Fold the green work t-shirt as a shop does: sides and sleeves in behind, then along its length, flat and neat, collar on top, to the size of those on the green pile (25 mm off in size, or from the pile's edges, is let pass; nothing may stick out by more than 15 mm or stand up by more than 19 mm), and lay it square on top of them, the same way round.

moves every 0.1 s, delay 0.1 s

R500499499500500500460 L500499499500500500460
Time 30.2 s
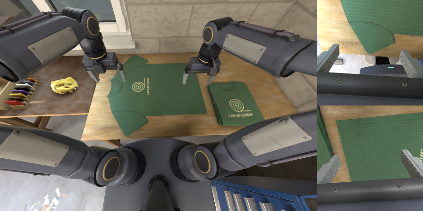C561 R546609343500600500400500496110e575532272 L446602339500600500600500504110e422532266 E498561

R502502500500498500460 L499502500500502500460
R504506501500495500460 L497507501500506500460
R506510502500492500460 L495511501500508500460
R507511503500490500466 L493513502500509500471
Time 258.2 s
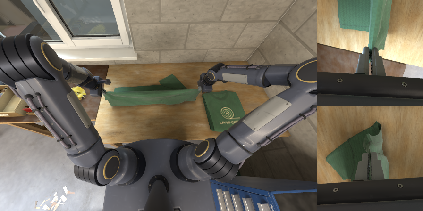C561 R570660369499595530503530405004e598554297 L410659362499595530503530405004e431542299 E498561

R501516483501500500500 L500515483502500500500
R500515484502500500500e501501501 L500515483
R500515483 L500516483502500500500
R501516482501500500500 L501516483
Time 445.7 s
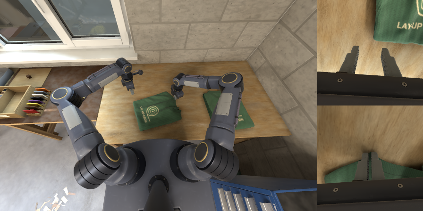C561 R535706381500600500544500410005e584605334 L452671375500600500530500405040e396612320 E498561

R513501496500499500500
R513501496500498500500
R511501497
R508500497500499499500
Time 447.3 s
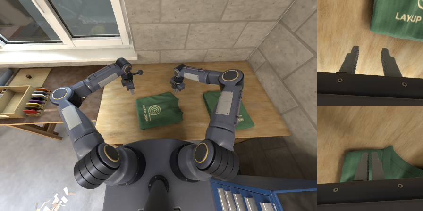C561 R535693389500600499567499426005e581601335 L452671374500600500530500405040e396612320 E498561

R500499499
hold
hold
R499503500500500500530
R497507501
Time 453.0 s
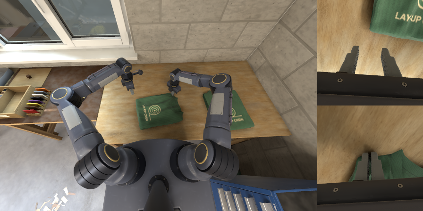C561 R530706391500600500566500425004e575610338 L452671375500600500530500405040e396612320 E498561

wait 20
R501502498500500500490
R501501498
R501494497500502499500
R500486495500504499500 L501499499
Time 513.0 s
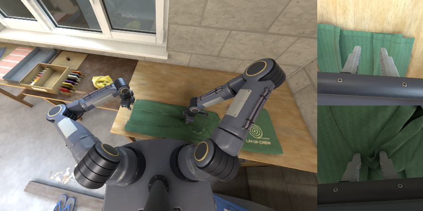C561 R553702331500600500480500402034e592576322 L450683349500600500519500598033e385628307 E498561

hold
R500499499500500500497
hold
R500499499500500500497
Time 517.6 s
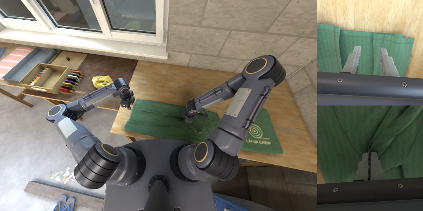C561 R551698330506600507481508402002e589573322 L450683349500600500519500598033e385628307 E498561

R490497492508500493500
R491499493508501494500
R491502493508502493500
R491504493508501493500
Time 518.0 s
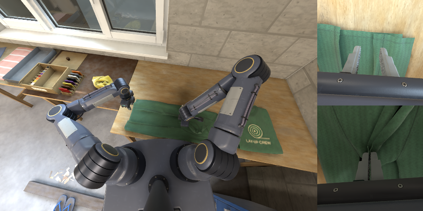C561 R547697327516597518481521404002e583577327 L450683349500600500519500598033e385628307 E498561

R493504494507501495500
R494505494506501496500
R496505495505501497500
R496505496504501497500
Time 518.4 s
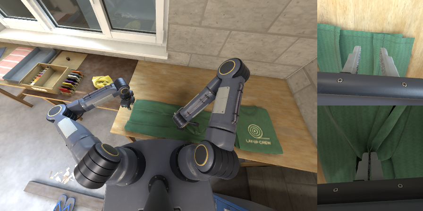C561 R544699325524593528482532407002e575586334 L450683349500600500519500598033e385628307 E498561

R498504497503501498500
R499503498502500499500
R500502498
hold
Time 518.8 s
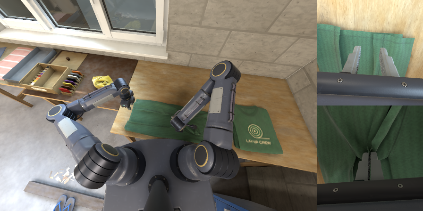C561 R543701324527591532482537409002e570591337 L450683349500600500519500598033e385628307 E498561

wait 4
R500499500500500500531
hold
hold
R500500499
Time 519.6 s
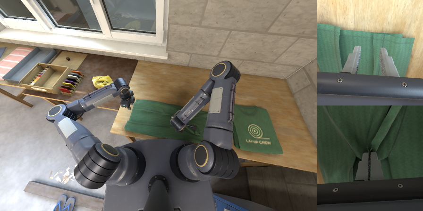C561 R542701324527591532482537409007e570591337 L450683349500600500519500598033e385628307 E498561

hold
hold
hold
hold
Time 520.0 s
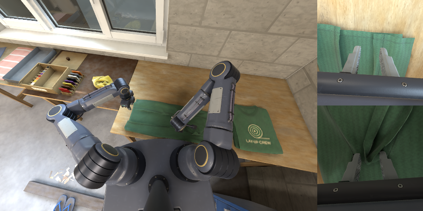C561 R542701324527591532482537409033e570592337 L450683349500600500519500598033e385628307 E498561

R500499498
R499499498
hold
R498499498499500500500
R498498497498500501500
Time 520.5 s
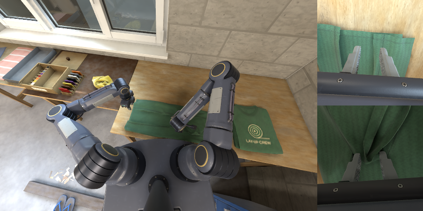C561 R542701323527591531482537409033e569592337 L450683349500600500519500598033e385628307 E498561

R498497497498500502500
R499496496497499502500
R499494495496499503500
R500491495495499504500
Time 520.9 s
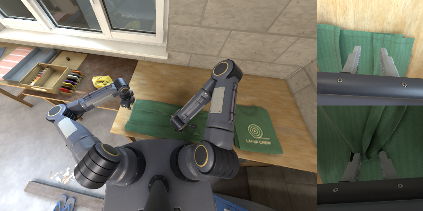C561 R541700322525593528482533407033e571589336 L450683349500600500519500598033e385628307 E498561

R501489494494499505500
R503488494493499505500
R507486493493499506500
R514485491493499507500
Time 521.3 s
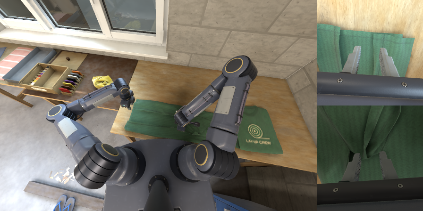C561 R541696320518596520481524405033e577581332 L450683349500600500519500598033e385628307 E498561

R520485490493499507500
R522486490493499507500
R522489490494500506500
R522493490494500504500
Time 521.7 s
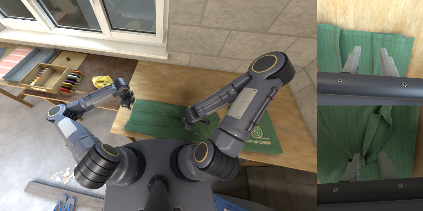C561 R550689316507599509481510402033e589567318 L450683349500600500519500598033e385628307 E498561

R522495489495500503500
R522495490496500503500
R521497490496500503500
R516498493497500502500
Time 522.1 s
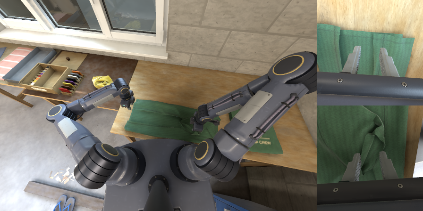C561 R558687312502600503481503402033e594559307 L450683349500600500519500598033e385628307 E498561

R508499496
hold
hold
R502504499
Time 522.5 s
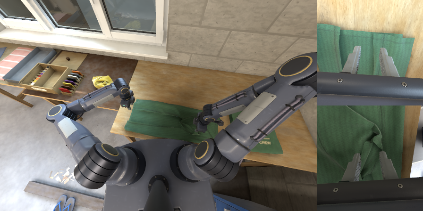C561 R563686311500600500481500402033e595557303 L450683349500600500519500598033e385628307 E498561

R505509497
R507512497
R508513497
R507513497
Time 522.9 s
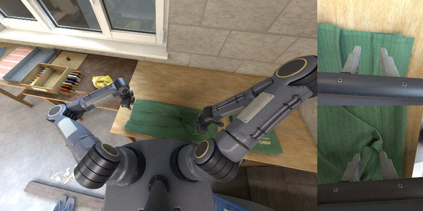C561 R565690310500600500481500402033e598560304 L450683349500600500519500598033e385628307 E498561

R505511497
R502506498
hold
hold
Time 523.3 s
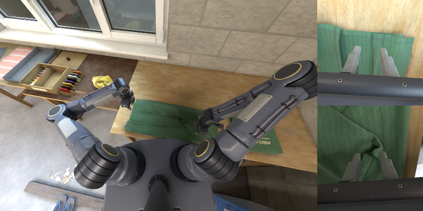C561 R567694309500600500481500402033e601566306 L450683349500600500519500598033e384628307 E498561

R499506497
R498513495
R498515495
R498514496
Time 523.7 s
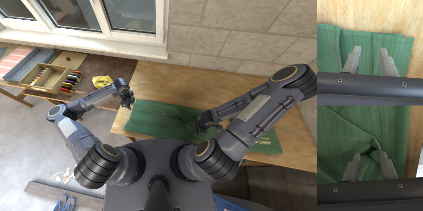C561 R566698308500600500481500402033e603570307 L450683349500600500519500598033e385628307 E498561

R498510497
R499506498
R500502499
hold
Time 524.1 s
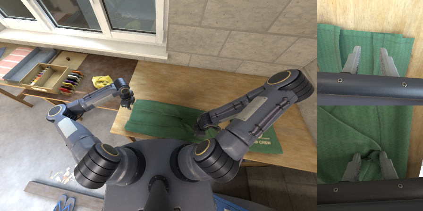C561 R566702307500600500480500402033e606577309 L450683349500600500519500598033e384628307 E498561

hold
hold
R500500499500500500497
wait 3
R500499499500500500497
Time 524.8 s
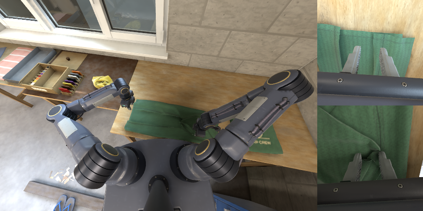C561 R566702307500600500480500402030e606577309 L450683349500600500519500598033e385628307 E498561

hold
R500499499500500500497
hold
R500500499500500500497
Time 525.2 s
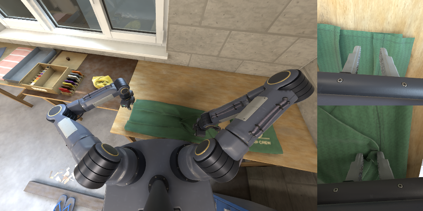C561 R566702307500600500480500402024e606577309 L450683349500600500519500598033e385628307 E498561

hold
R500500499500500500497
hold
R499499499500500500497
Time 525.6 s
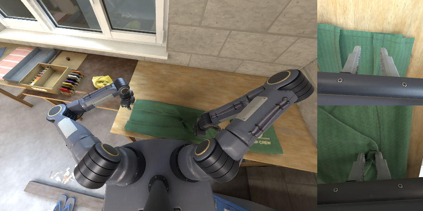C561 R566702307500600500481500402019e606577309 L450683349500600500519500598033e385628307 E498561

hold
R500500499500500500497
hold
R500500499501500500497
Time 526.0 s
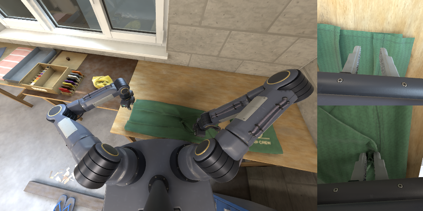C561 R566702307500600499481499402013e606577310 L450683349500600500519500598033e385628307 E498561

hold
R500499499500500500497
hold
R500500500500500500497
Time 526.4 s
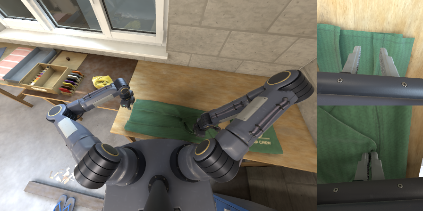C561 R565702307500600500480500402004e607577309 L450683349500600500519500598033e384628307 E498561

hold
hold
R500499499500500500507
hold
hold
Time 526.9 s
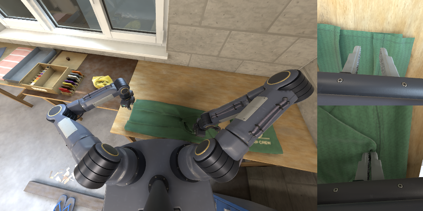C561 R566702307500600500480500402003e606577309 L450683349500600500519500598033e385628307 E498561

hold
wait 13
R501500500
R501500501500499500500 B499502499
R502500502 B499503497
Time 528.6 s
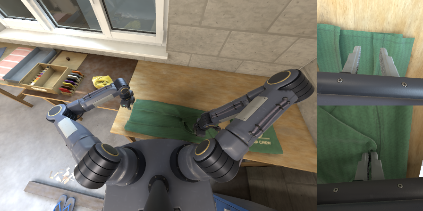C561 R566702307500600500480500402004e606577309 L450683349500600500519500598033e385628307 E498561

R503499503 B498505496
R504499504500499500500 B497507495
R504500505 B497508494
R505500507501498500500 B497509493
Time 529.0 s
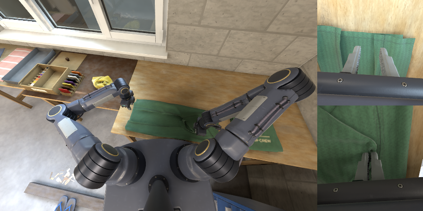C561 R567702309500600499482499402004e605575309 L450683349500600500519500598033e384628307 E498561

R507500509 B496511492
R507499509500498500500 B495512490
R507499509500498499500 B495513489
R507500510500498500500 B495514489
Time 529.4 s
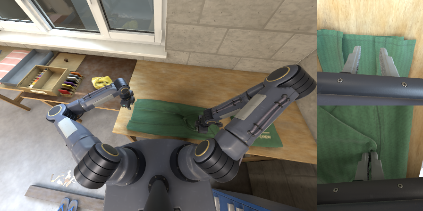C561 R570702313500600500484500401004e603573310 L450683349500600500519500598033e384628307 E498561

R508500511500497500500 B495515489
R508499511 B495514489
R509500512500498500500 B494515488
R508500512500497500500 B494515488
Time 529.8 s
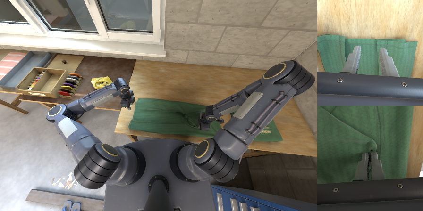C561 R573702318500600500488500401004e600570311 L450683349500600500519500598033e385628307 E498561

R507499511 B495515488
R507499511500498500500 B495514489
R507500511500497500500 B495514489
R507500511 B495513490
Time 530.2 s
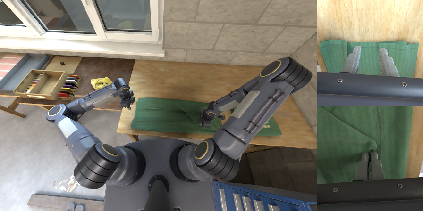C561 R577702324500600500492500400004e597568314 L450683349500600500519500598033e385628307 E498561

R506500510500498500500 B495513490
R505500509500498500500 B495512491
R505499507 B496510492
R504499506500499500500 B497508493
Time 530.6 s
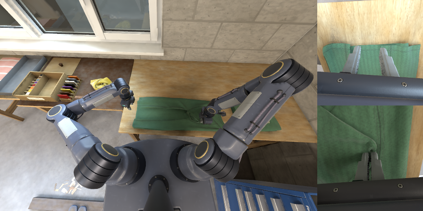C561 R580702329500600500495500400004e598569313 L450683349500600500519500598033e385628307 E498561

R504500505501498500500 B498507494
R503500504 B498506496
R502500502 B498504497
R501500501
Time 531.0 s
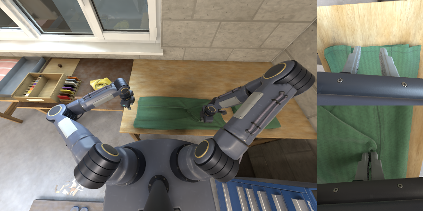C561 R581702331500600500497500400004e600570311 L450683349500600500519500598033e385628307 E498561

hold
hold
hold
hold
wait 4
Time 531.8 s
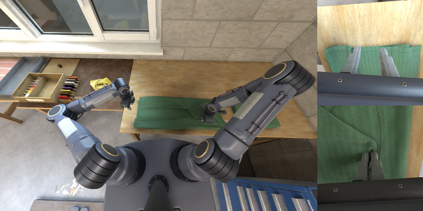C561 R581702331500600500497500400004e600570311 L450683349500600500519500598033e384628307 E498561

hold
R500498499502500500490
R501497499503500500500
R501496498505500500500
R501496497506500500500
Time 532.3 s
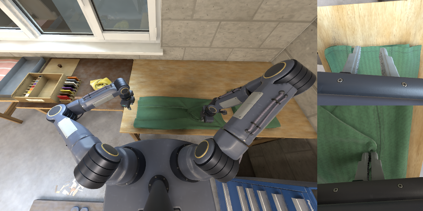C561 R582702331500600503497503400004e599569311 L450683349500600500519500598033e384628307 E498561

R500496496506500499500
R499497495507500500500e514502489
R499498495509500500500
R500498496511500500500
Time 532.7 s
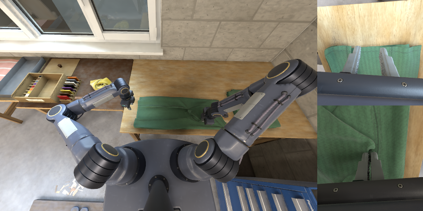C561 R582700329501599513497513401003e599567309 L450683349500600500519500598033e385628307 E498561

R501498496512500500500
R500499495513500500500
R499500495514500499500e537530462
R500499495513499499500e533534458
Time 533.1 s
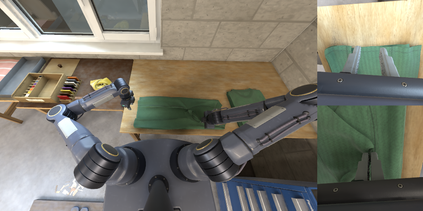C561 R581700328501596528496528404003e616576295 L450683349500600500519500598033e384628307 E498561

R499500495512499500500e531538454
R498502495512500500500e530550444
R496504494511499500500e526564429
R500503495510500500500e514572417
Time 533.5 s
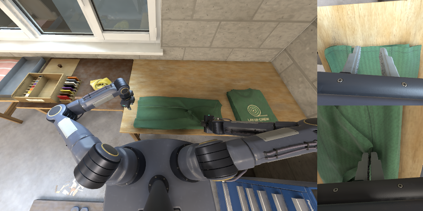C561 R581700326501589546497546411003e630593274 L450683349500600500519500598033e384628307 E498561

R502502496508501500500e500571418
R502502497507501499500e489560433
R501501499e490536462
R501500499
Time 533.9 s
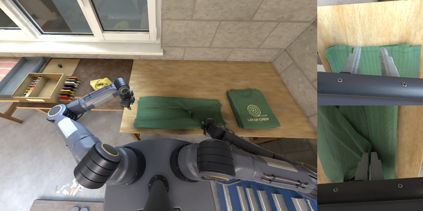C561 R581702325502582557497557418003e631622242 L450683350500600500519500598033e384628307 E498561

hold
hold
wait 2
R499499499500500500523
hold
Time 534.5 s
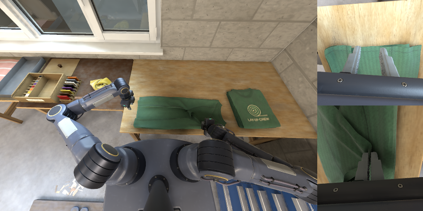C561 R581702325502582557497557418003e630625238 L450683350500600500519500598033e384628307 E498561

R500498499
R500498499
R500498499499500500500
R500498499498500500500
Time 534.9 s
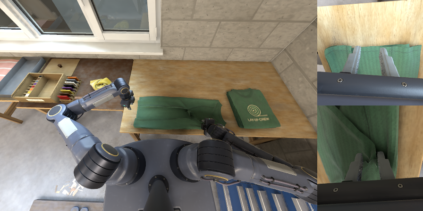C561 R581701325502582557497557418026e630624239 L450683350500600500519500598033e384628307 E498561

R500498498496500500500
R500498497495500500500
R499498497495500500500
R499498497494500500500
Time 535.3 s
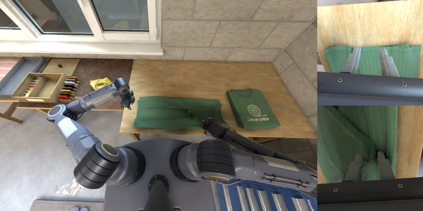C561 R581701324502585552497552415026e631621243 L450683350500600500519500598033e384628307 E498561

R500499496493500501500
R500499495492500501500
R500499494491500500500
R499499493491500500500
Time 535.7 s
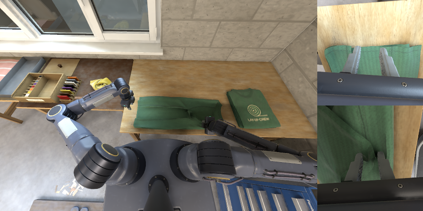C561 R581700323501591542497542409026e633614250 L450683349500600500519500598033e384628307 E498561

R499498493492500500500
R499497492492500500500
R499496493493500500500
R499495494493500500500
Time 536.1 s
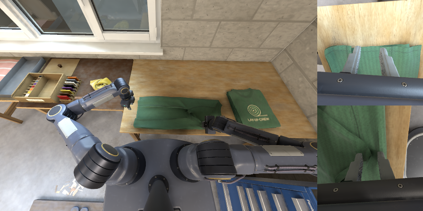C561 R581700320501595530497530405026e633607257 L450683349500600500519500598033e384628307 E498561

R498491497492500500500
R496488500491500501500
R494484502492500501500e495480520
R493480503492500500500e494480520
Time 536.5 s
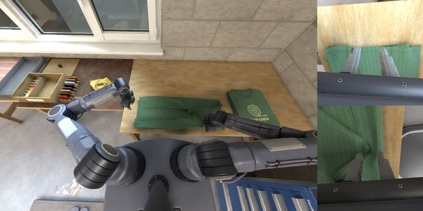C561 R580696319501598520496520402026e632599265 L450683349500600500519500598033e384628307 E498561

R491480505492500500500e494482521
R490481507493500500500e493486521
R489483511494500500500
R488484514495500500500
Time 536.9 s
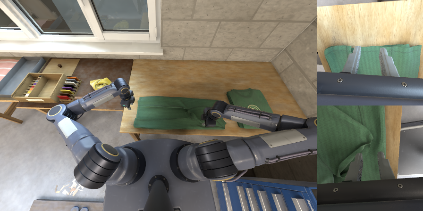C561 R576687322501600507496507400026e630591273 L450683349500600500519500598033e384628307 E498561

R486485516495500500500
R487486516496500501500
R492491510498500501500
R497497502499500500500
